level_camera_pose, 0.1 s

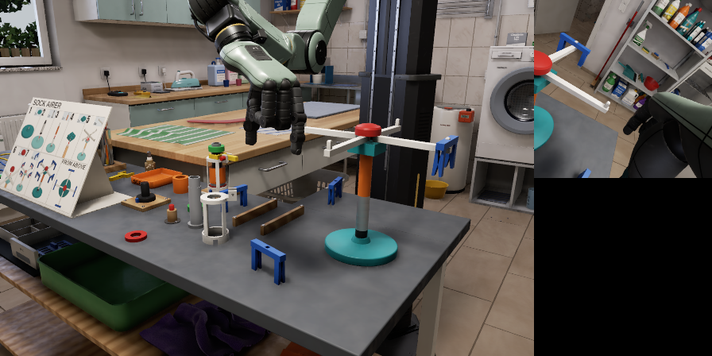R 10 144 715, 2 100 0, 68 -1 -73, 61, tips 19 0 150, 20 109 151, 8 52 88, -13 48 78. Base. Camera 402, 0 28 96, 100 0 0
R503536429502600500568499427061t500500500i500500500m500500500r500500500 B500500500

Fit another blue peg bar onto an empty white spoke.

R500549429501600500566499425043t500512500i500488501m500499496r500500496
